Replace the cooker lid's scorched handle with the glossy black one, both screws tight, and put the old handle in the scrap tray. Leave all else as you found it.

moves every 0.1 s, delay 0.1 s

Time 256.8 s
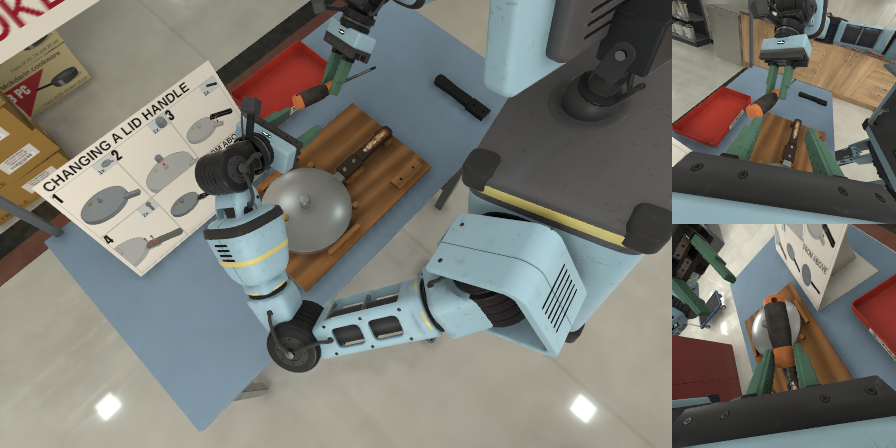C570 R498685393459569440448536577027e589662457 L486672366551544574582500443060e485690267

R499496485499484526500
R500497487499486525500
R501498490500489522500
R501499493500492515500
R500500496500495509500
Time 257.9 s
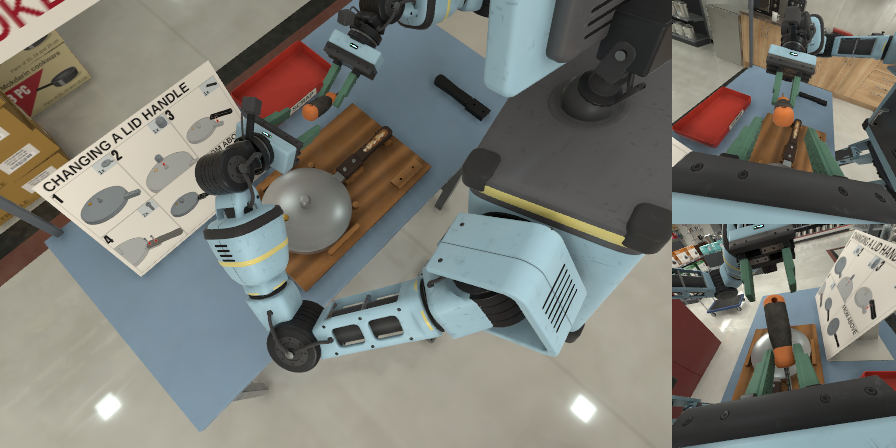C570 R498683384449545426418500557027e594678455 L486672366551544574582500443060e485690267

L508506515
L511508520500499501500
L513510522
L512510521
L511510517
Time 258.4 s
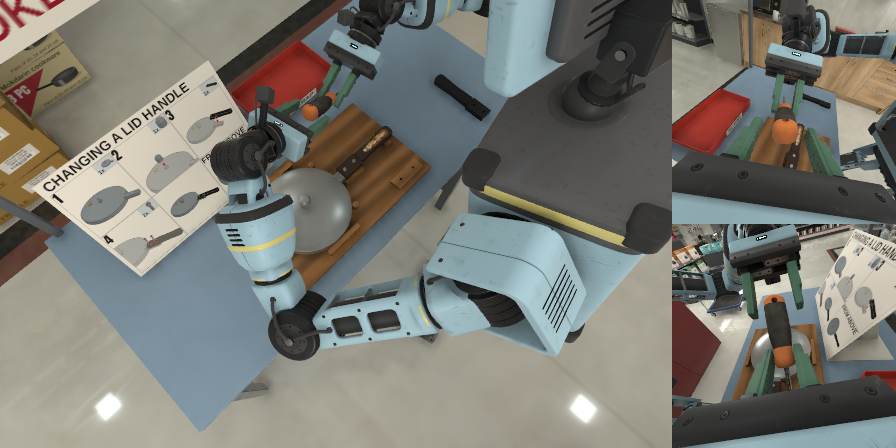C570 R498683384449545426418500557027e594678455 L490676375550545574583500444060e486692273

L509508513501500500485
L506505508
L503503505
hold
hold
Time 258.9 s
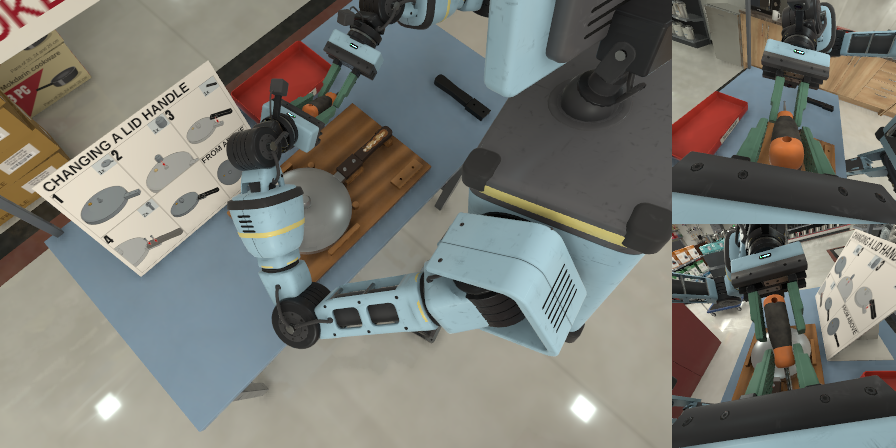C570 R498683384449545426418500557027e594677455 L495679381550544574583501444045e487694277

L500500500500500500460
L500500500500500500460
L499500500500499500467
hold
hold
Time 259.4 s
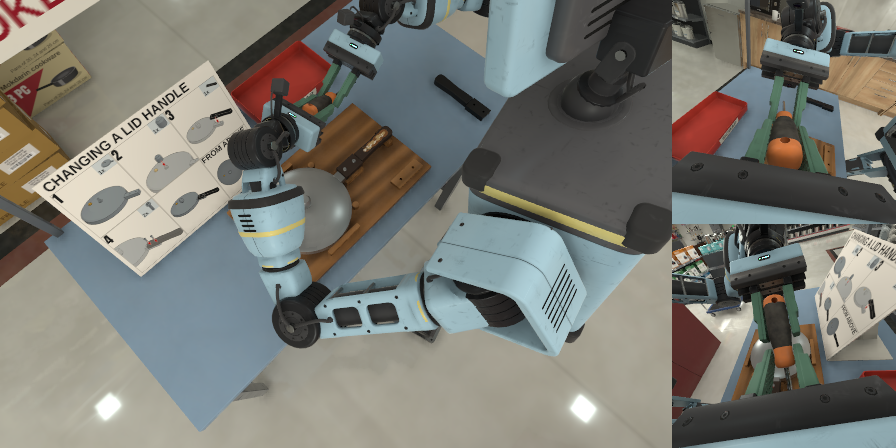C570 R498683385449545427418500557027e594677455 L495680381550544574583501444033e487695277

hold
R500500500500500500513
hold
hold
hold
R502499502500500500511
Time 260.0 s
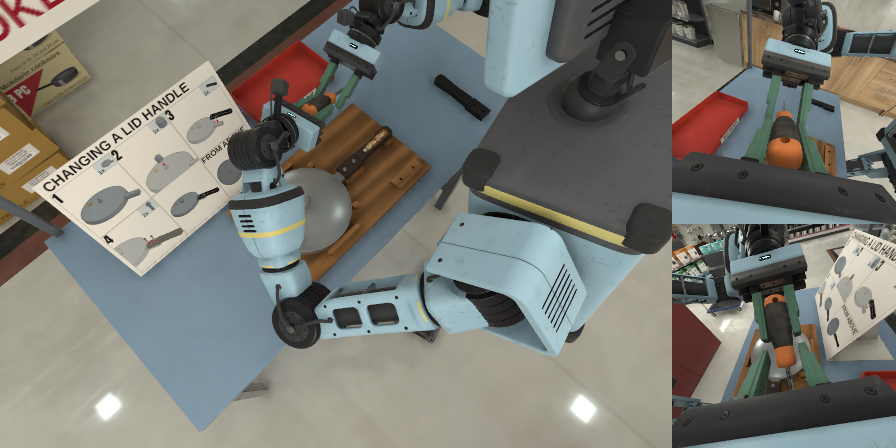C570 R498683384449545426418500557040e594677455 L495680381550544575583501444033e487695277

R504497505 L500500500500501500500
R507494510 L501499498500504502500
R512490517 L503499495500510507500
R517490522501501499500 L505500491500519514500
R522493525502502499500 L507500487500528521500
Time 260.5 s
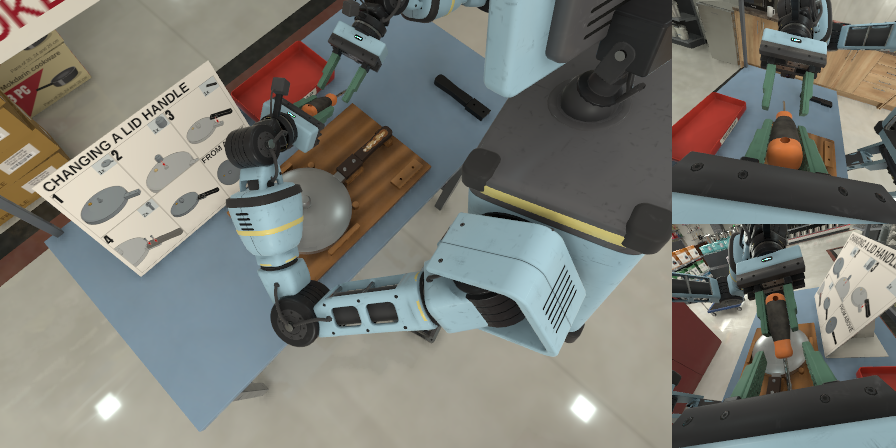C570 R501680389449545427418500557051e598676458 L495680380553547571579505438033e486693278

R525502522503503499500 L509500485500534526500
R528514517504505498500 L510501485499537528500
R530524512504506498500 L509501486499540529500e486461520
R531531507504506498500 L509500488500541530500e484446512
R532535503503505498470 L508501489500541531500e486440509
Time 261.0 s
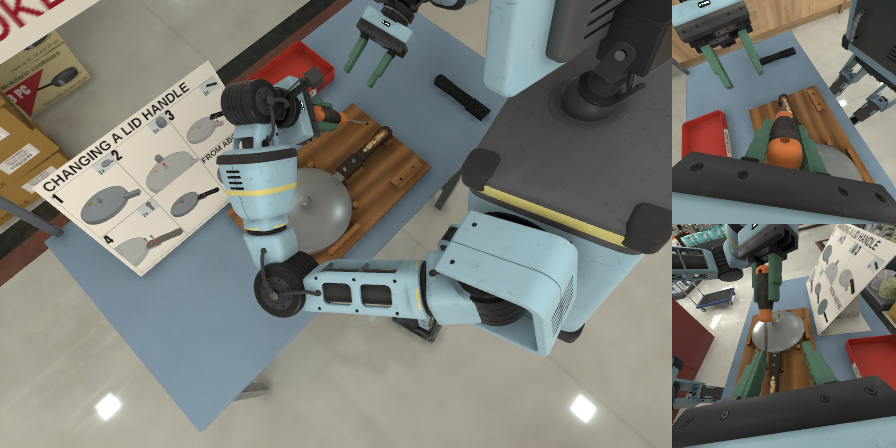C570 R516685399445550434423499563051e616675463 L500680373557575533516529406033e480678290

R532537501501504499500 L508502492500540530500e491443512
R529536500500504499500e534503500 L509502496499538528500e497447514
R525531499500503499500 L509501499499536527500e501451516
R518523499499502499500 L507503501500531523500e504467515
R512516498 L506507501500523517500e503486513
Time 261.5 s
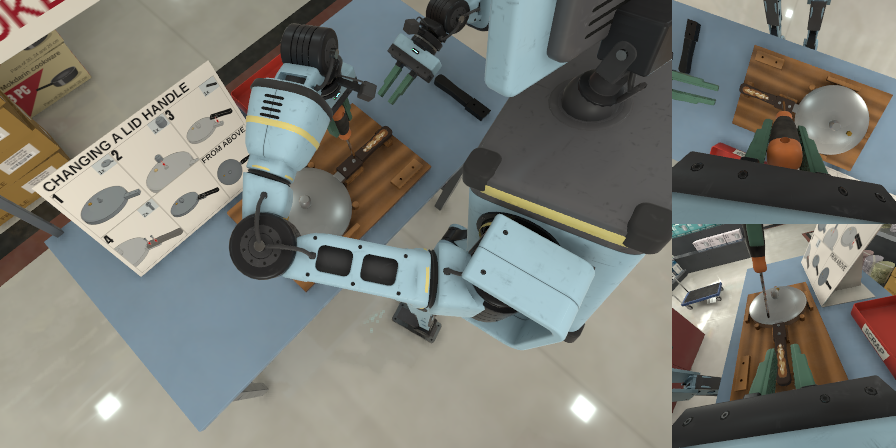C570 R532703400441553439428499569021e635676464 L505681369518598502434513426033e476648297

R506508499 L503507501500514510500
L501509501500506504500
L500507501
R500500500 L501506500500500500500
R500500500500501500500 L500503500
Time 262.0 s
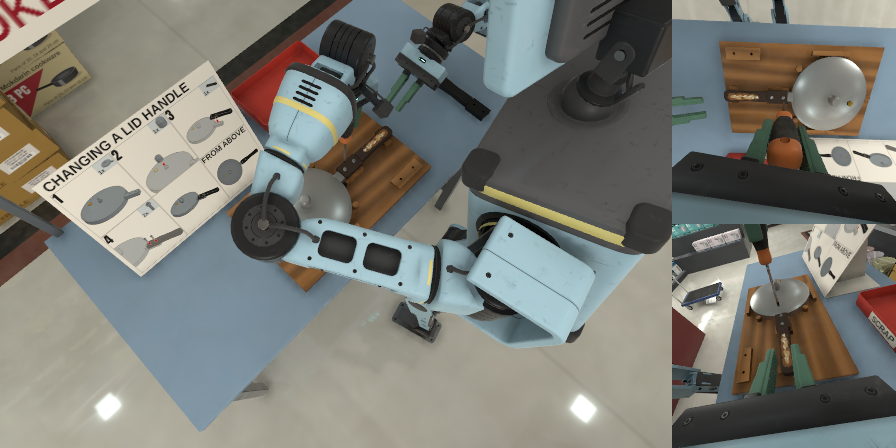C570 R536708399441553439429500570021e639677463 L506685370500600500417500444033e477645301

hold
hold
hold
L501510500
L502519500500501500500
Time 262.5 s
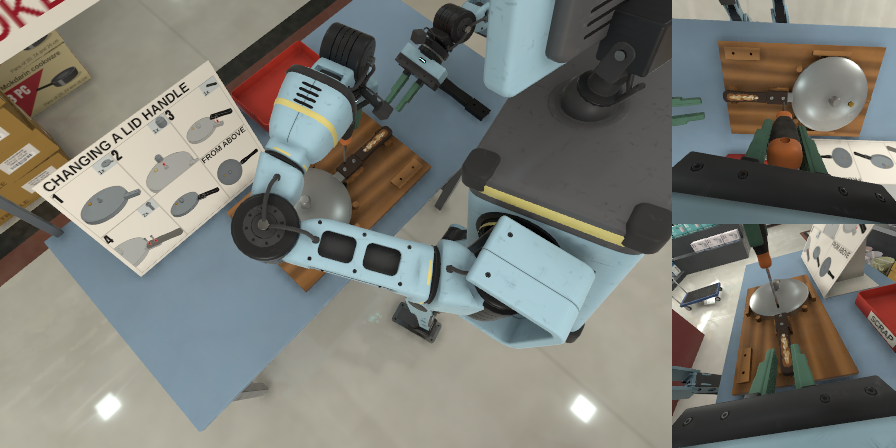C570 R536708399440553440429500571021e639677463 L506687370500600500417500444033e477646301

L502518500
L501511500501499501500
L501504500500492500500
L500501500500485500500
L500501500500482500500
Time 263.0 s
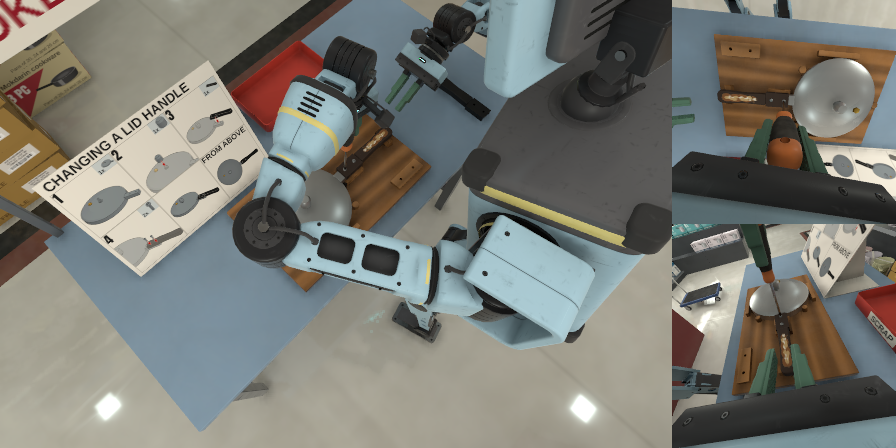C570 R536708399440553440429500571021e639677463 L507693370499600500422499438033e477649300

L500501500500483499500
L500501500500490499500
hold
L501501500500499500500
hold
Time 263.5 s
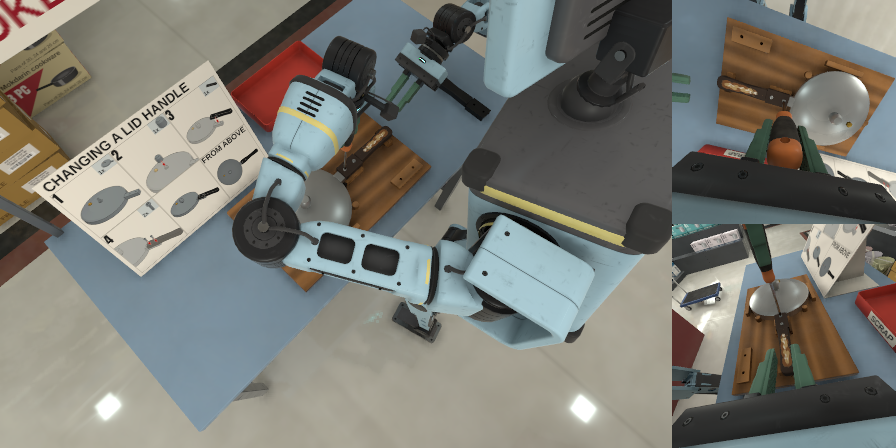C570 R536708399440553440429500571021e639677463 L507693370499600500435500424033e477649300

hold
L500502501500477499500
L500503501500453500500
L501503501500446500500e500497500
L500503501501445500500
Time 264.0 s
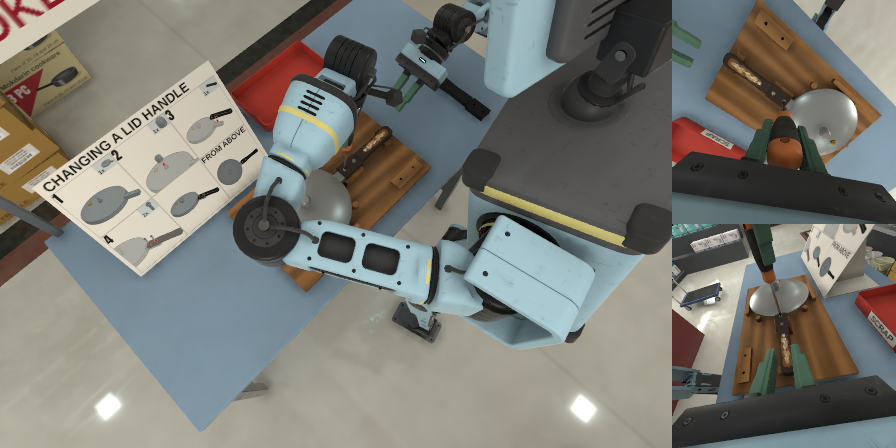C570 R536708399440553440429500571021e639677463 L507693370499600499475499403033e477649301

L500503501501444500500
L500503501501445500500
L500503502501445500500
L499503502501444500500
L499503502501444501500
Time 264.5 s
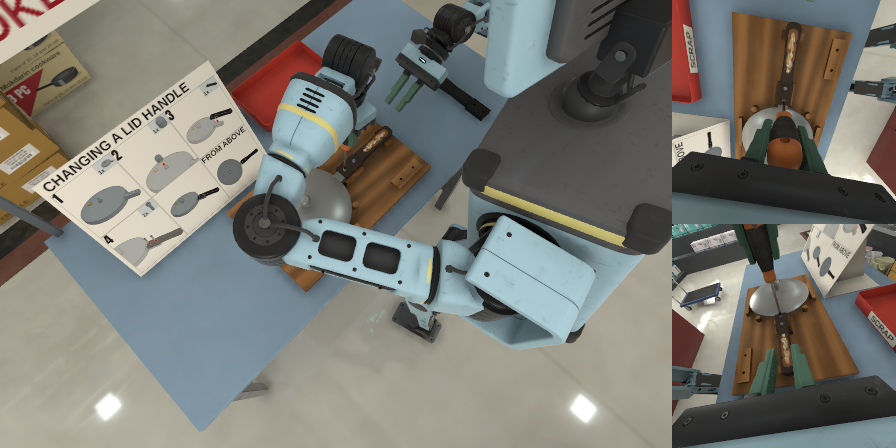C570 R536708399440553440429500571021e639677463 L507693370500600499572499431033e477648301

L499503501501445501500e500496498
L499503501501445501500
L498503501501444501500
L498503501501444501500
L498503500501445501500
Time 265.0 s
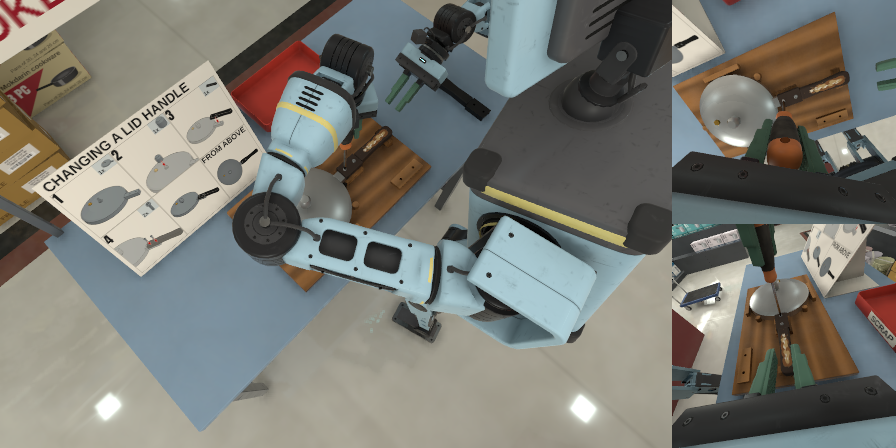C570 R536708399440553440429500571021e639677463 L507693370501600499596499529033e477646301

L498503500501445501500
L498503500500444501500e500495498
L499503500500444502500
L499503499500444502500
L499503499500445501500
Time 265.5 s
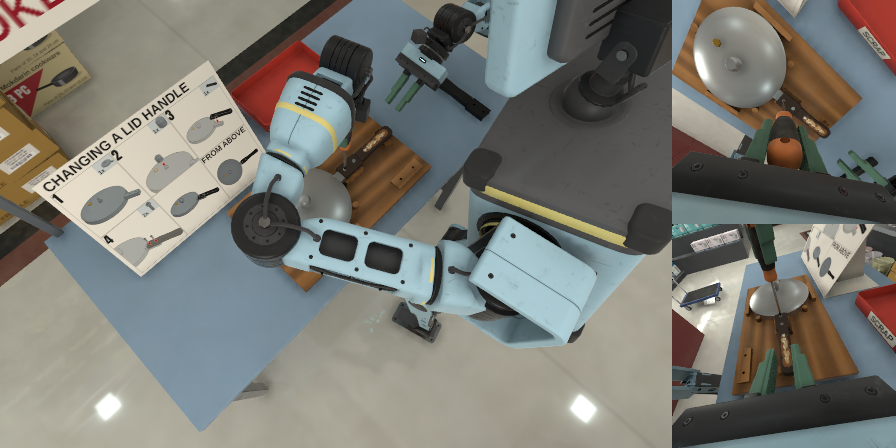C570 R536708399440553440429500571021e639677463 L507693370501600500522500598033e477644300

L499503499500445501500
L499502499500444501500
L499502499499449501500
L499499500
L499496500499503501500
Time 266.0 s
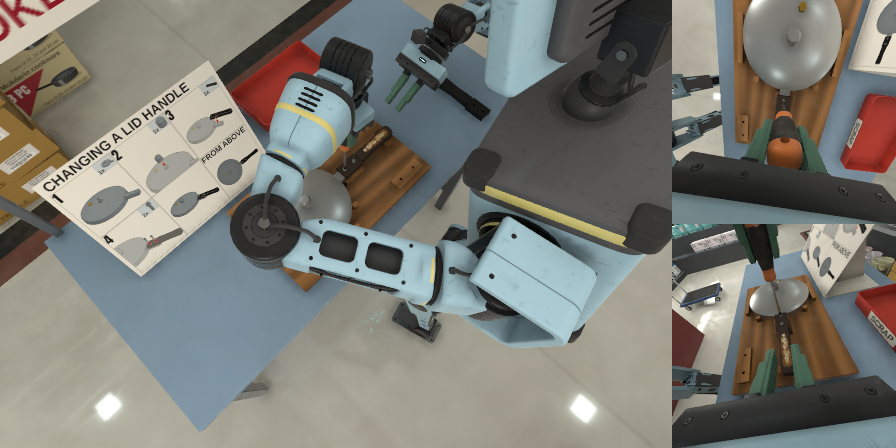C570 R536708399440553440429500571021e639677463 L507693370501600501432500574033e477643299

L499495500500529501500e501496501
L500497500500548500500e500498500
L500500500500555499500
L500501501500556499500
L500499501500557500500
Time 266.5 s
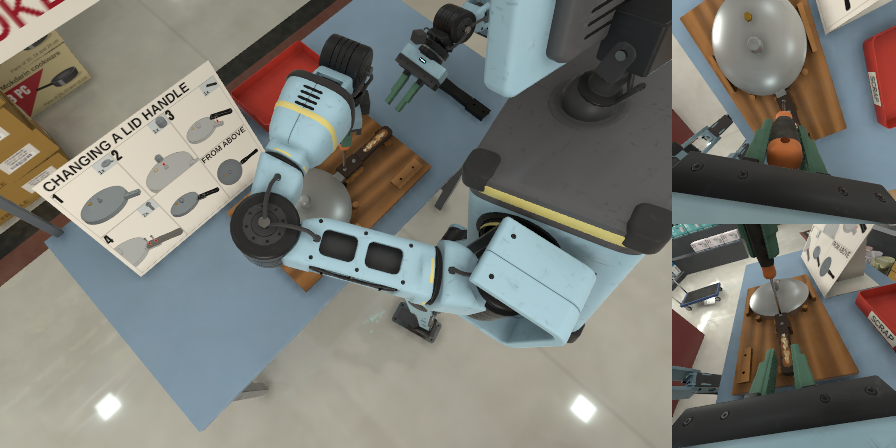C570 R536708399440553440429500571021e639677463 L506692370501600500499500600033e477643299

L501500501500557500500
L501500501500556499500
L500500501500557499500e500501501
L500500501500557500500
L501500500500557500500
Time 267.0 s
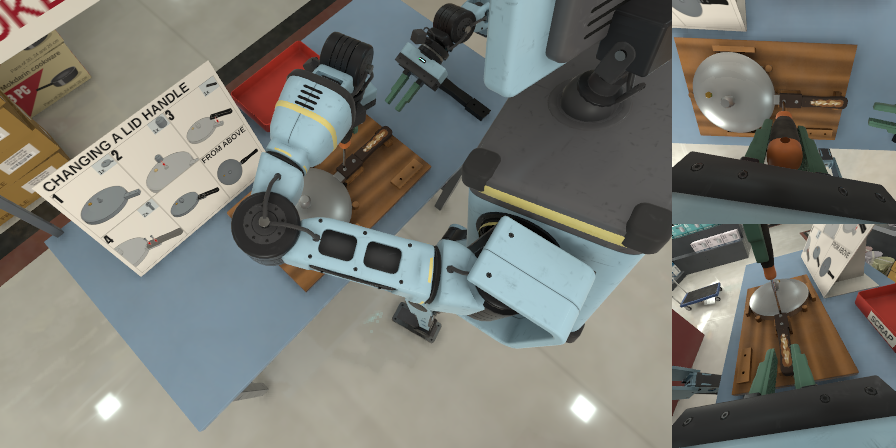C570 R536708399440553440429500571021e639677463 L506692371500600499588500547033e477645300

L501500500500557499500
L501500500500557499500
L501500500500557499500
L501500500500557499500
L501500499500557500500e500500500
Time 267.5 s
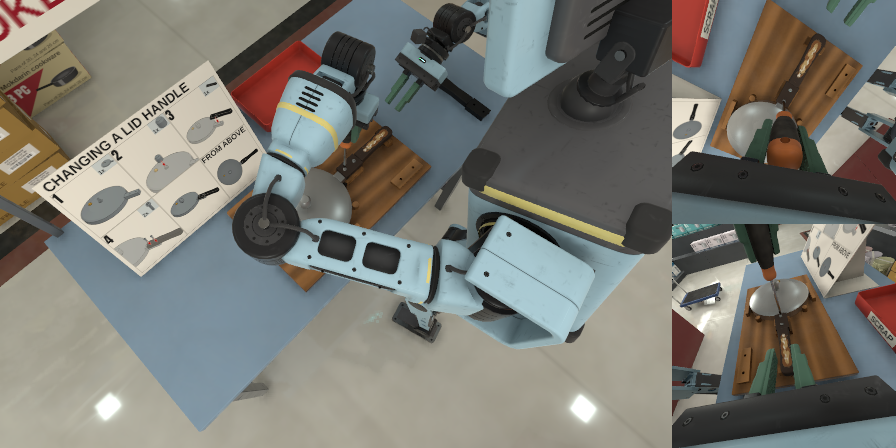C570 R536708399440553440429500571021e639677463 L507692370500600499582499443033e477647301

L501500499500557500500
L500499499500557499500
L500500499500557499500
L500500499500556500500
L500500499500557500500
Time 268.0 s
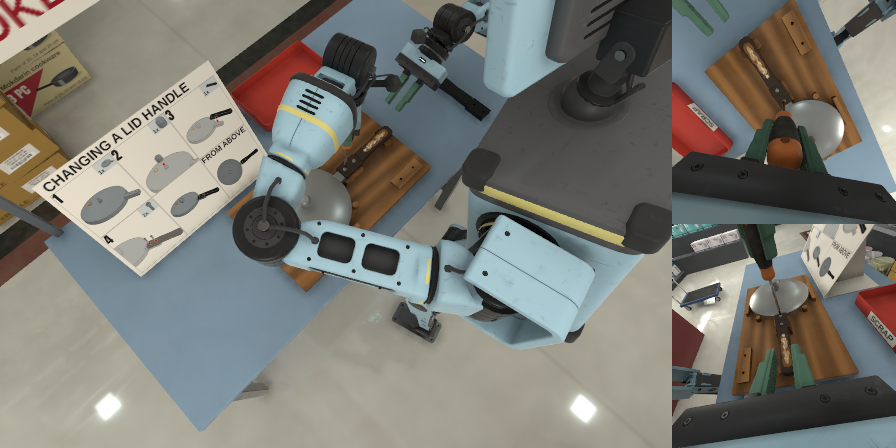C570 R536708399440553440429500571021e639677463 L507692370500600500487500401033e477649301

L500500500499557499500e500499499
L499501500499553500500
L499503500500533500500
L500507499500511500500
hold
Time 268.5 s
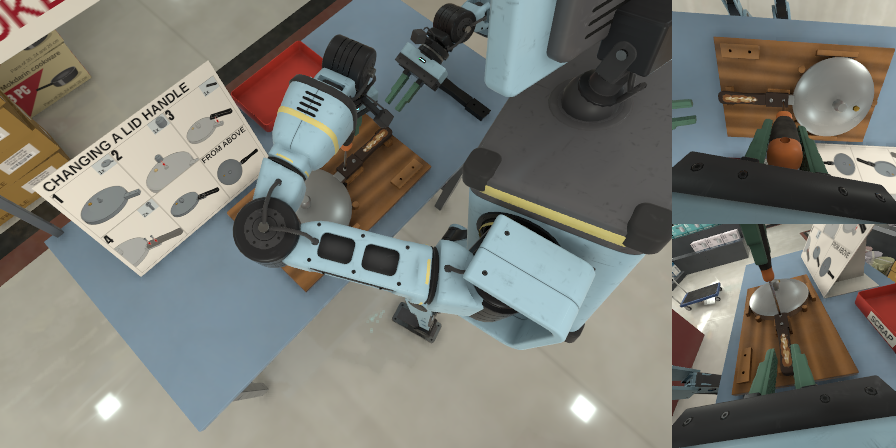C570 R536708399440553440429500571021e639677463 L507693370500600500418500443033e477650301

hold
hold
L500503500500476500500e500487498
L500503501500452500500
L500504501500444500500
L500504501500444500500e500497501
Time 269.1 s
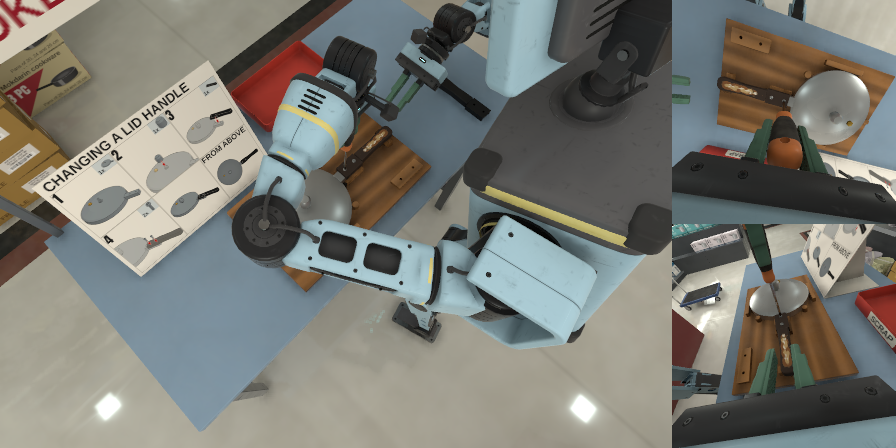C570 R536708399440553440429500571021e639677463 L507693370499600500442500419033e477646300

L500503501500443500500
L500503501501442501500
L500503501501441501500
R500500500 L499503501501441501500
L499503501501441501500e500496499
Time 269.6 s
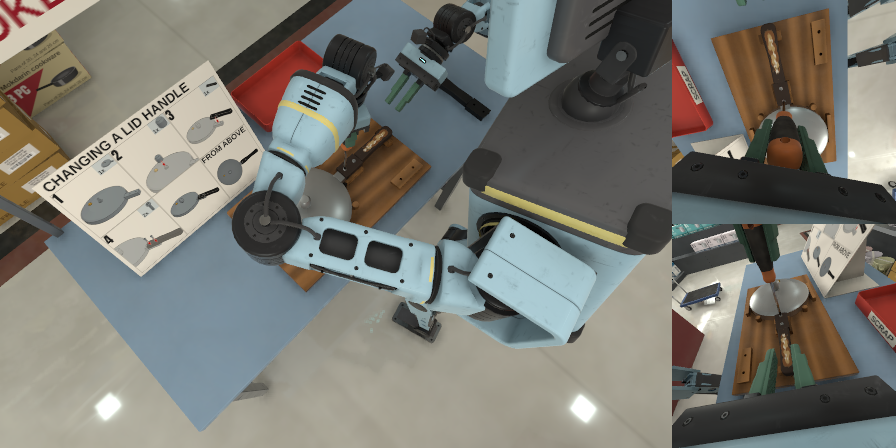C570 R536708399440553440429500571021e639677463 L507693370500600499545499411033e477645301

L499503501501440501500
L498503501501440501500
L498503501501441501500
L498503501501441501500e500496498
L498503501500440501500
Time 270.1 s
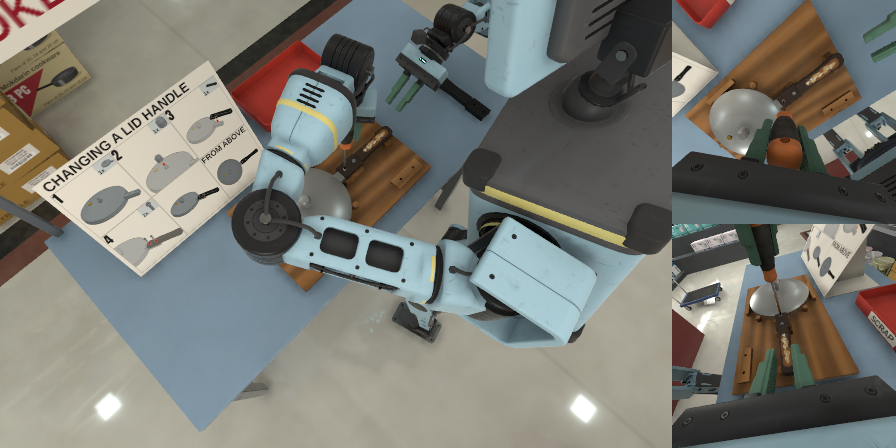C570 R536708399440553440429500571021e639677463 L507693370501600499600499501033e477643300

L498503500500440501500
L498503500500441502500
L499503499500442502500
L499503499500443502500e500494497
L498503499500443501500
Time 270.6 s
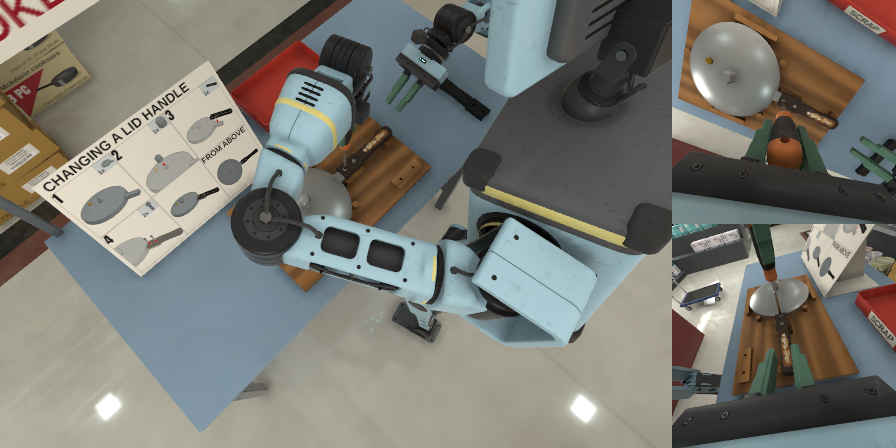C570 R536708399440553440429500571021e639677463 L507693370501600499543500590033e477641300

L498503499500443501500
L499503499500444502500
L500503499499443502500e501493500
L499501499499459501500
L499498499499488501500
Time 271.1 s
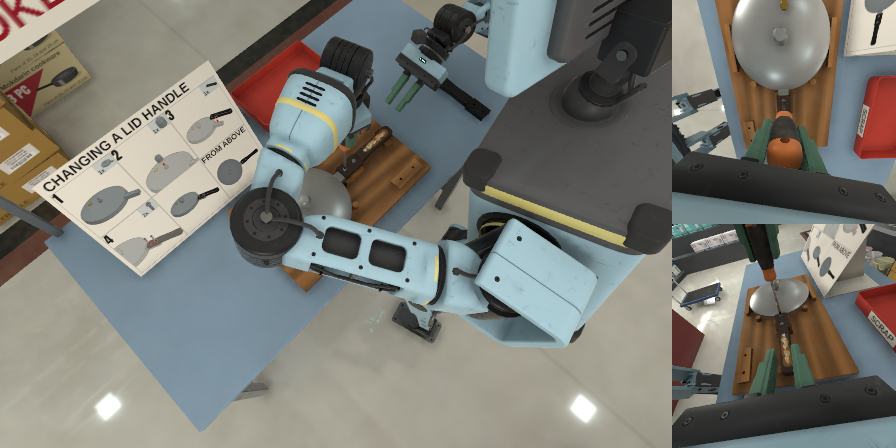C570 R536708399440553440429500571021e639677463 L507693370501600501442500581033e477638298

L499496500499516501500
L499496500500540501500
L500499501500553500500
L500500501500556499500
L500500501500557499500e500503501
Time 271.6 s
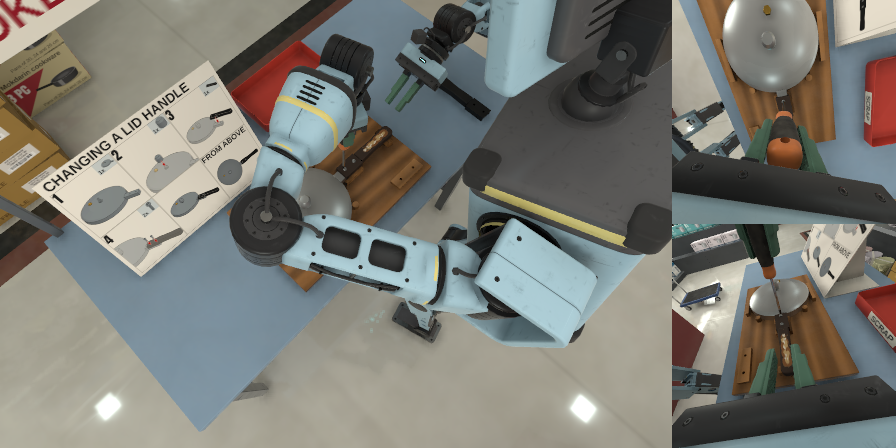C570 R536708399440553440429500571021e639677463 L506692370500600500477500597033e477638299

L500500501500557500500
L500500501500557500500
L500500501500557499500
L501500501500557499500
L501500500500557500500
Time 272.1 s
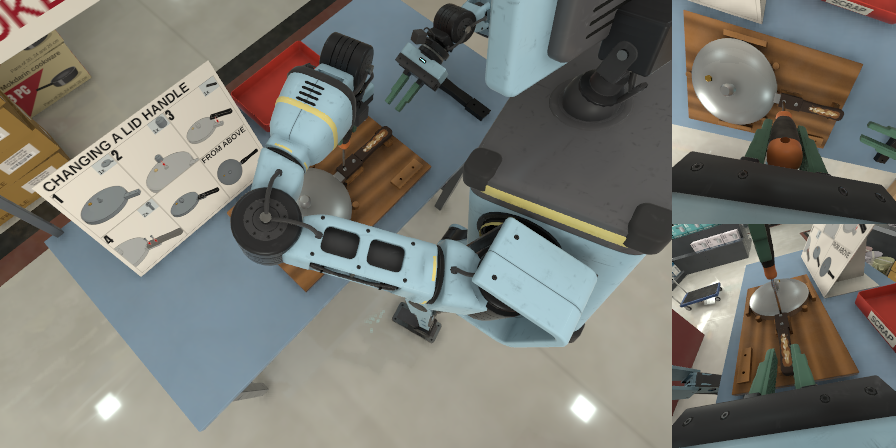C570 R536708399440553440429500571021e639677463 L506692370501600499576500565033e477641300

L501500500500557500500e500502501
L501500500500557499500
L501500500500557499500
L500500500500556499500
L500500500500557500500
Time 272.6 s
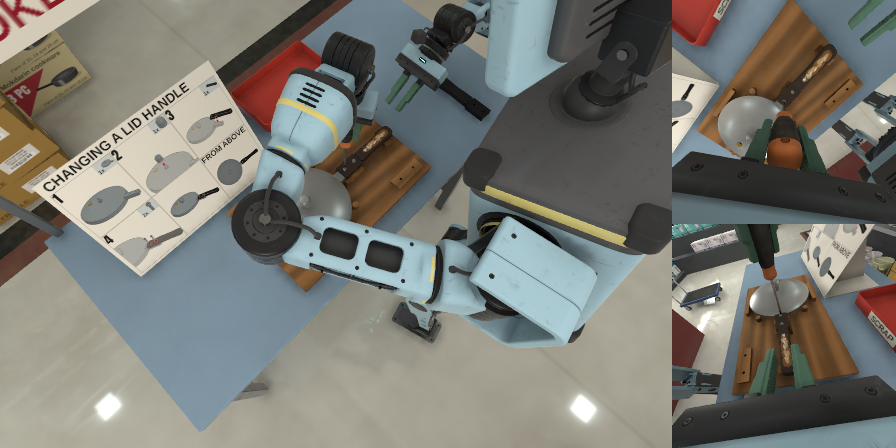C570 R536708399440553440429500571021e639677463 L507692371500600499593500462033e477643300

L501500499500557500500e500501500
L501500499499557499500
L501500499499557499500
L501500499500557499500
L500500499500557500500
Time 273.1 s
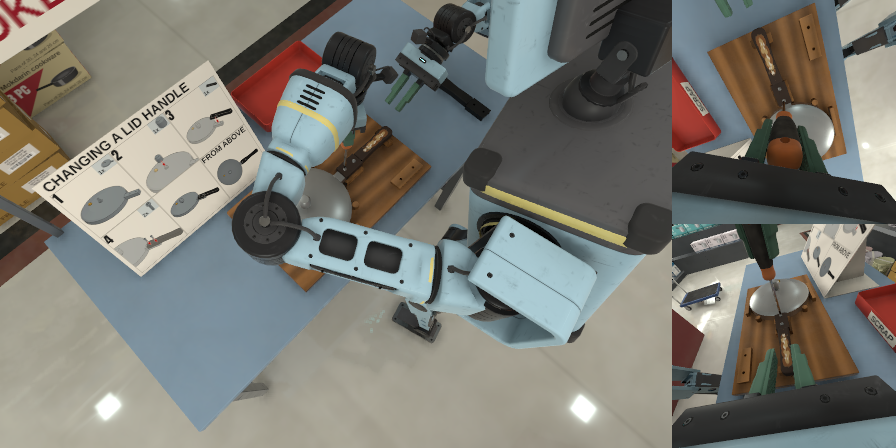C570 R536708399440553440429500571021e639677463 L507692370500600499509499400033e477645301

L499500499500557500500e499501499
L499500499500557499500
L499502500500544499500
L500505500500521500500
L500506500
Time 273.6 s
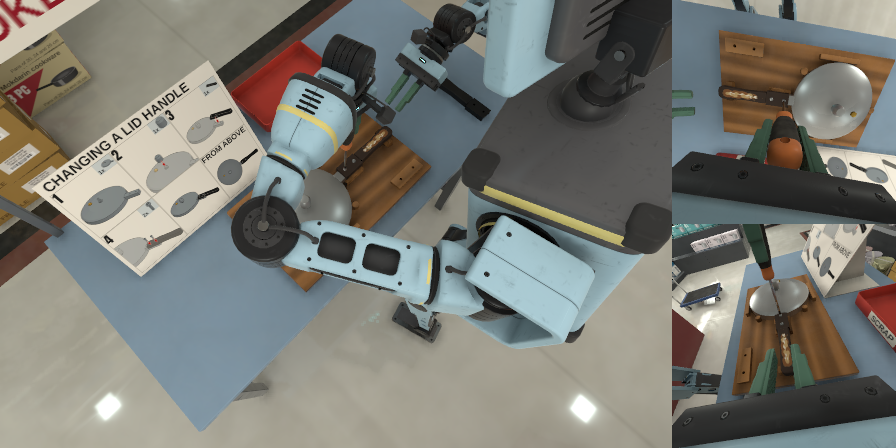C570 R536708399440553440429500571021e639677463 L507692370500600500420500440033e477647300

hold
L500504500
hold
L500504500500500500500
L500504500500487500500
L500504500500464500500
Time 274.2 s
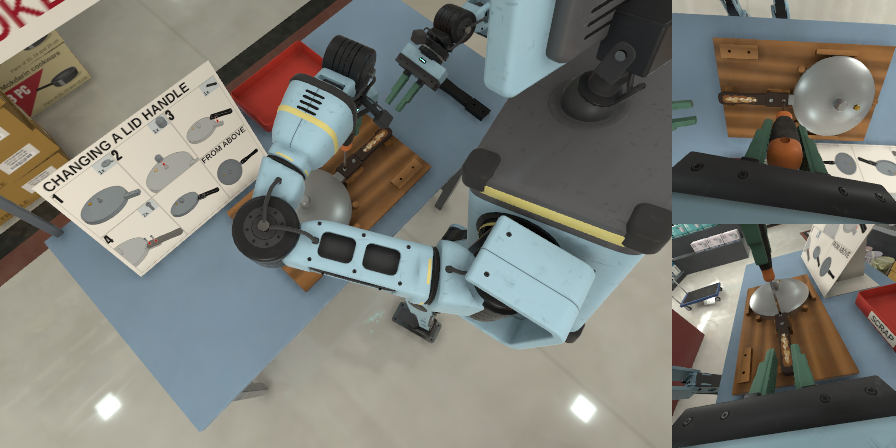C570 R536708399440553440429500571021e639677463 L507693370500600500417500444033e477648300

L500502500500449500500
L501502501500445500500e501496500
L501502501500443501500
L500502501500442501500
L499502501501441500500
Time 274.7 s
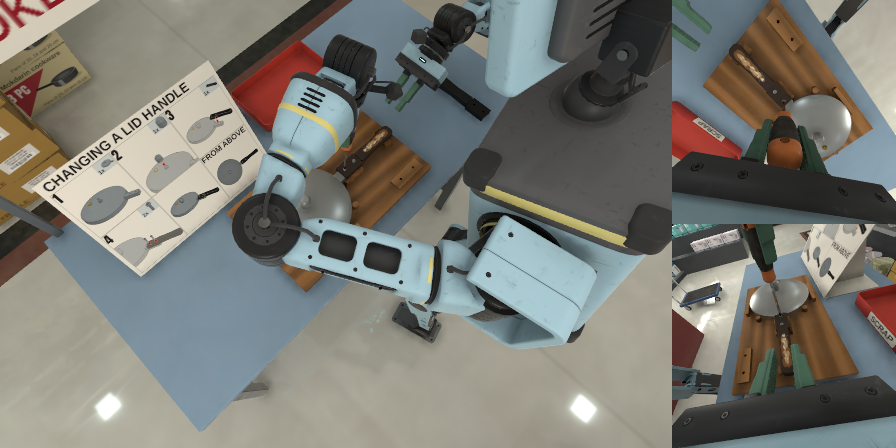C570 R536708399440553440429500571021e639677463 L507693370499600499491499400033e477646301

L499502501501441500500
L499502501501441501500e500496500
L499502502500441501500
L499502501500441501500
L499502501501441501500
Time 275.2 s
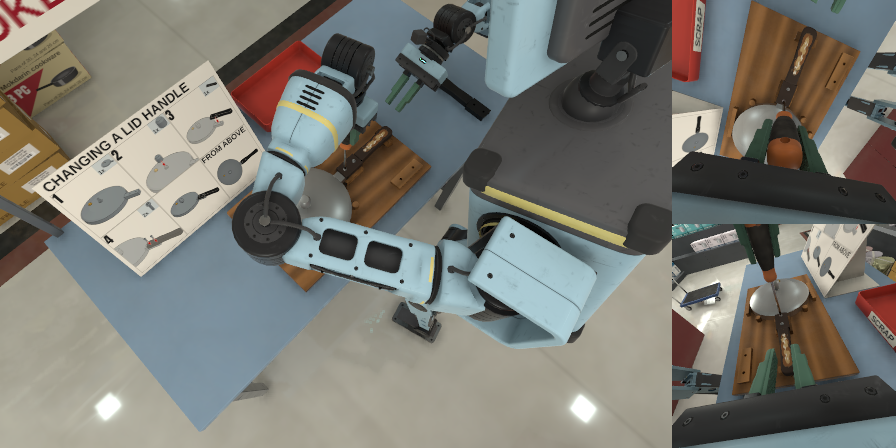C570 R536708399440553440429500571021e639677463 L507693370501600498586499449033e477645301

L499502500501441501500e500495497
L498502500501441502500
L498502500500441502500
L498502500500441501500
L498502500500442501500
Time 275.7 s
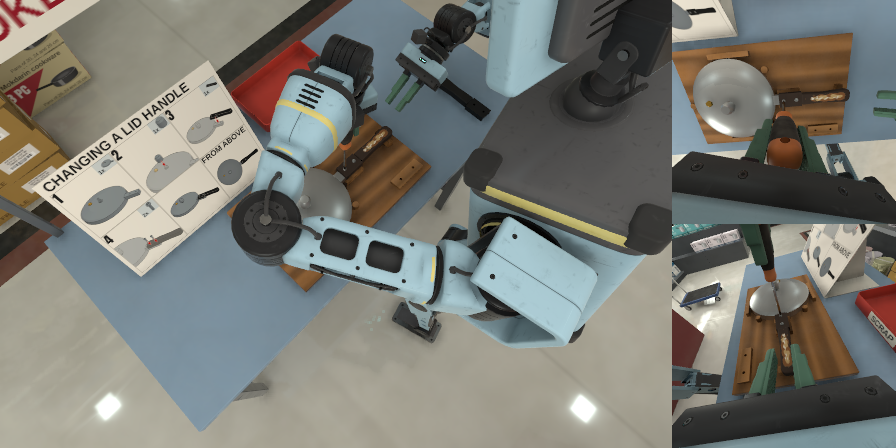C570 R536708399440553440429500571021e639677463 L507693370501600499583500555033e477643300

L498502500500443502500
L499502499500443502500e500493498
L499502499500444502500
L499502499500444502500
L499502499500443501500
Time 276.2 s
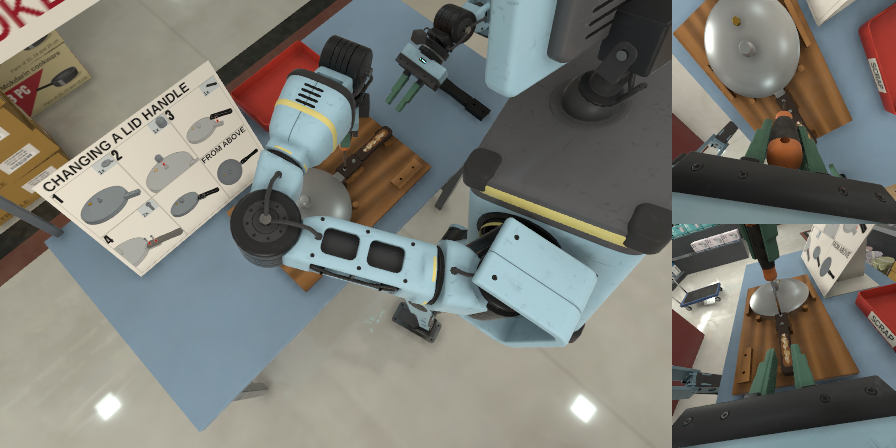C570 R536708399440553440429500571021e639677463 L507693370501600500491500600033e477641299

L499501499500449501500
L499498500
L499495500499503501500
L499495500499529501500
L500498501500548500500e500500501
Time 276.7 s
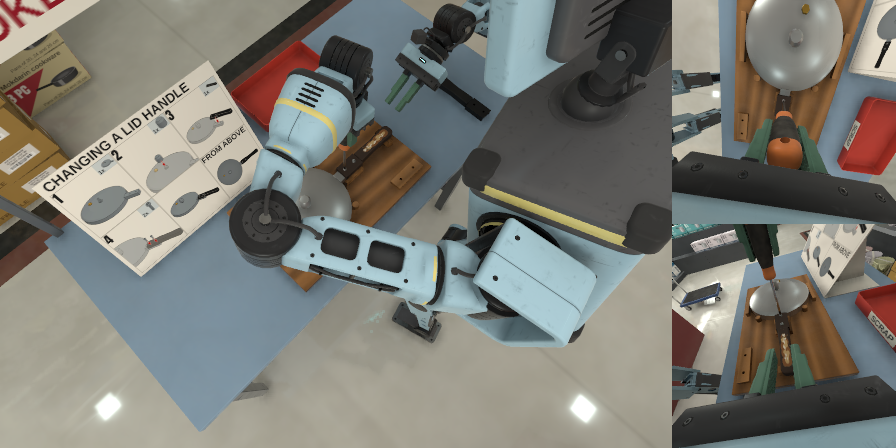C570 R536708399440553440429500571021e639677463 L506692370501600500435500576033e477639299

L500500501500556499500
L500500501500557499500
L500500501500557500500
L500500501500557500500
L500500500500557499500
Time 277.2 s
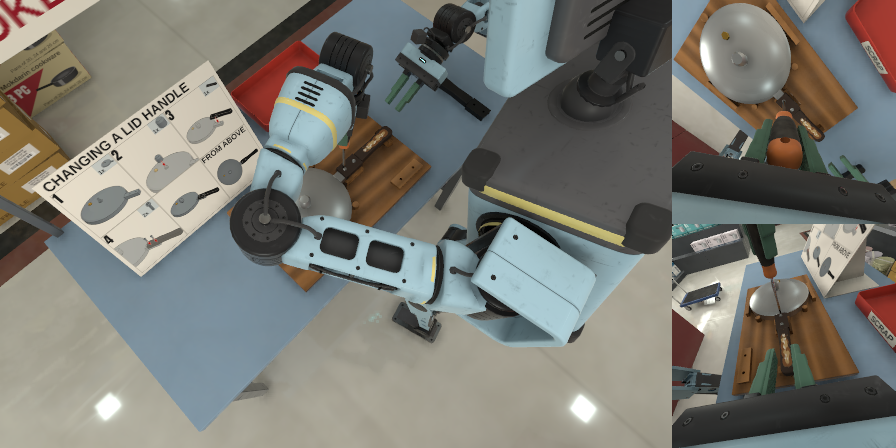C570 R536708399440553440429500571021e639677463 L506691370500600500531500595033e477641300

L500500500500557499500e500502500
L501500501500557499500
L501500501500557499500
L501500500500557500500
L501500500500557500500
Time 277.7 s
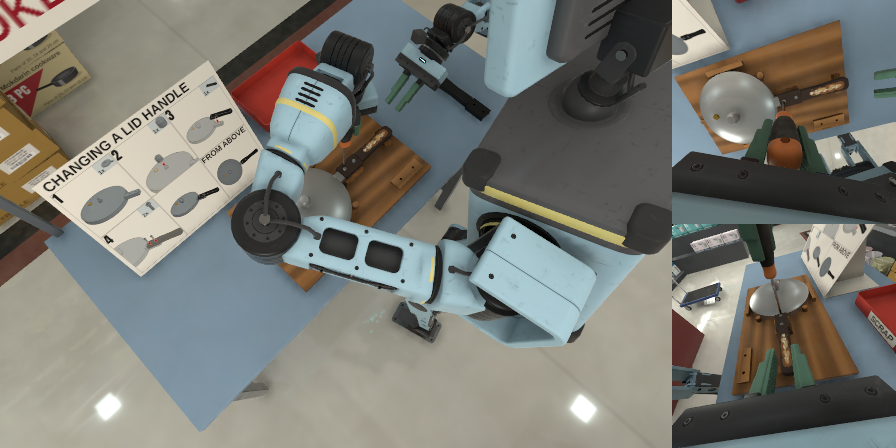C570 R536708399440553440429500571021e639677463 L507691371501600499599499516033e477643300

L501500500500557499500
L501500500500557499500e500501500
L500500499500557499500
L501499499500557500500
L501500499500557500500
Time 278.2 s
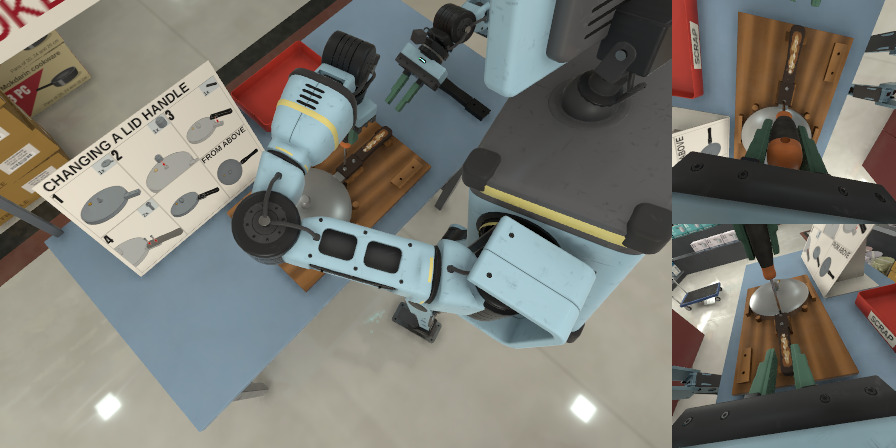C570 R536708399440553440429500571021e639677463 L507691370500600499560500420033e477645301

L500500499500557499500
L500500499499557499500
L500500500500556500500e500500500
L500500500500557500500
L499500499500553499500
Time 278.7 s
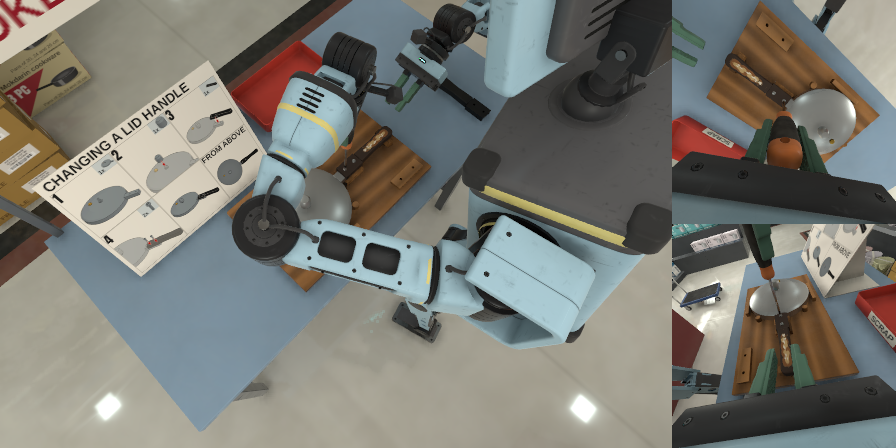C570 R536708399440553440429500571021e639677463 L507691370500600500456500410033e477647301

L500503499500533499500
L500506500
L500505500
L500503500500500500500
hold
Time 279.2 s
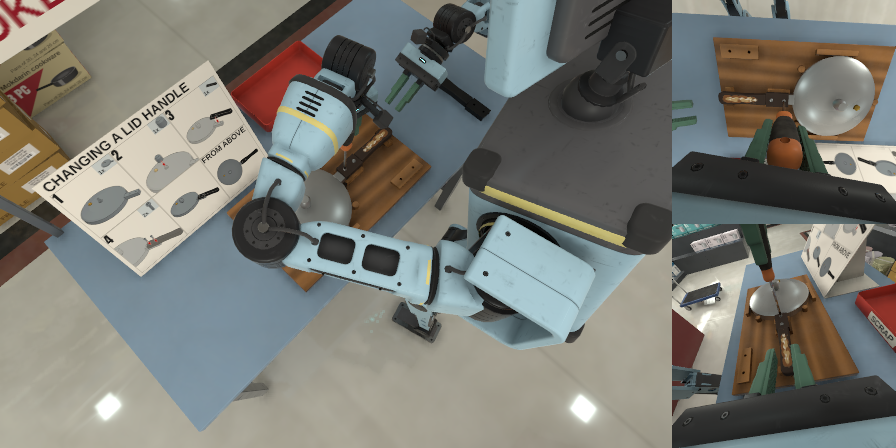C570 R536708399440553440429500571021e639677463 L507692370500600500418500443033e477649300

L500502500
L500502500500496500500e500495500
L500502500500476500500e501485500
L500503500500455500500
L500503501500446500500
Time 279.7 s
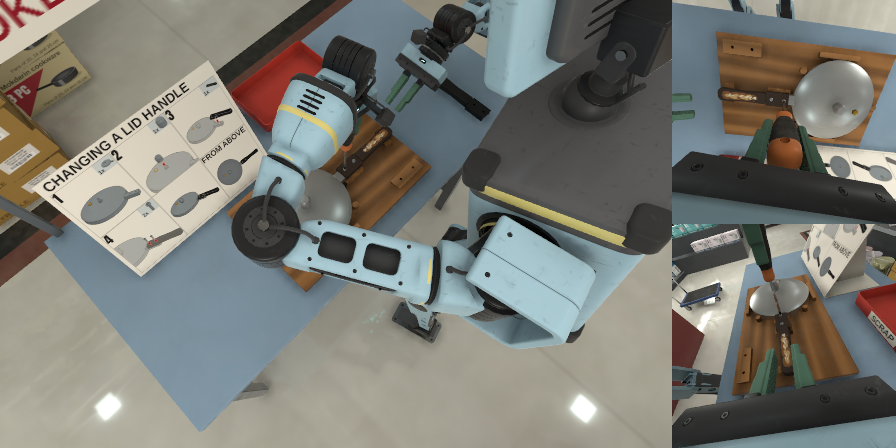C570 R536708399440553440429500571021e639677463 L507693370500600500427500432033e477646300

L500503501500444500500e501495501
L500503501500442501500
L500503501500442501500
L500503501501441501500
L499503501501441501500
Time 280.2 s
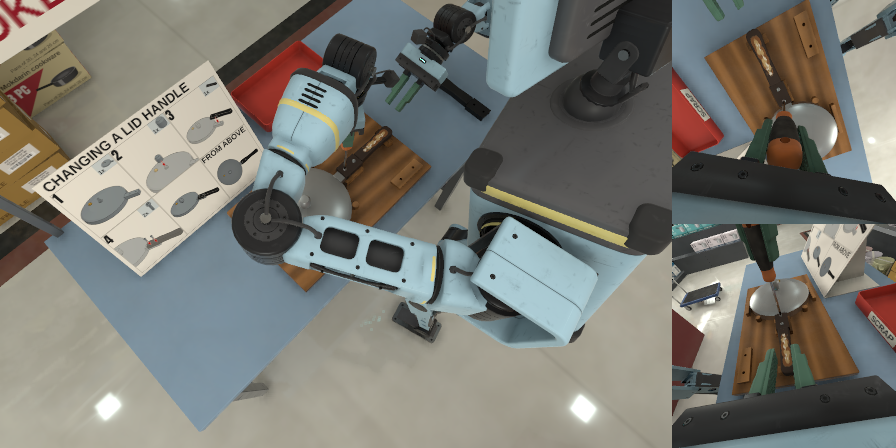C570 R536708399440553440429500571021e639677463 L507693370500600499524499403033e477643300

L499502501501441500500e500495499
L498502501501441501500
L499502501501441501500
L498502501501440501500
L498502501501441501500
